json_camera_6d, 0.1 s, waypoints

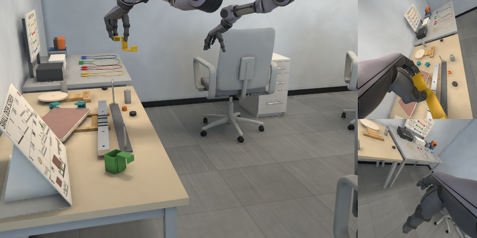R 193 -379 2063, 1 94 34, -77 -21 61, 96, tips 15 -12 123, 26 105 124, 5 106 125, -16 106 122, -40 102 103. L -240 -331 1550, 1 94 34, 77 21 -61, 44, tips 16 -14 124, 23 -73 125, 5 -72 125, -12 -43 56, -28 -40 51. Base. Camera 1336, -1 -94 -34
{"right": {"position": [0.193, -0.379, 2.063], "rotation": [-0.641, 0.267, -0.719, -0.767, -0.210, 0.606], "gripper": 0.096, "thumb": [0.015, -0.012, 0.123], "index": [0.026, 0.105, 0.124], "middle": [0.005, 0.106, 0.125], "ring": [-0.016, 0.106, 0.122], "little": [-0.040, 0.102, 0.103]}, "left": {"position": [-0.240, -0.331, 1.550], "rotation": [0.644, -0.265, 0.718, 0.765, 0.210, -0.609], "gripper": 0.044, "thumb": [0.016, -0.014, 0.124], "index": [0.023, -0.073, 0.125], "middle": [0.005, -0.072, 0.125], "ring": [-0.012, -0.043, 0.056], "little": [-0.028, -0.040, 0.051]}, "base": [0.000, 0.000, 0.000]}

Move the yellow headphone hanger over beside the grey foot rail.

{"right": {"position": [0.194, -0.378, 2.063], "rotation": [-0.641, 0.263, -0.721, -0.767, -0.212, 0.605], "gripper": 0.096, "thumb": [0.015, -0.012, 0.123], "index": [0.026, 0.105, 0.124], "middle": [0.005, 0.106, 0.125], "ring": [-0.016, 0.106, 0.122], "little": [-0.040, 0.102, 0.103]}, "left": {"position": [-0.239, -0.332, 1.550], "rotation": [0.638, -0.267, 0.722, 0.770, 0.207, -0.604], "gripper": 0.029, "thumb": [0.018, -0.036, 0.120], "index": [0.022, -0.061, 0.122], "middle": [0.005, -0.061, 0.121], "ring": [-0.012, -0.043, 0.055], "little": [-0.027, -0.040, 0.051]}, "base": [-0.025, -0.011, 0.071]}
